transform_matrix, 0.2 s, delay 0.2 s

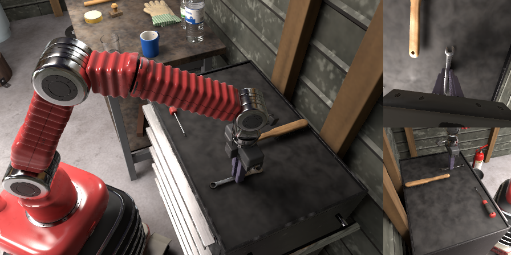R 253 -538 18, 0 0 -100, -72 -70 0, 13. Camera -273 -611 806, 61 26 -75, 38 -92 0
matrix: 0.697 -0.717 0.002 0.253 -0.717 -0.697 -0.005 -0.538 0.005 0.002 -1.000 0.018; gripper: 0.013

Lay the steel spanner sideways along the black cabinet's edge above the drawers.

matrix: 0.697 -0.717 0.003 0.252 -0.717 -0.697 -0.006 -0.539 0.006 0.002 -1.000 0.048; gripper: 0.000
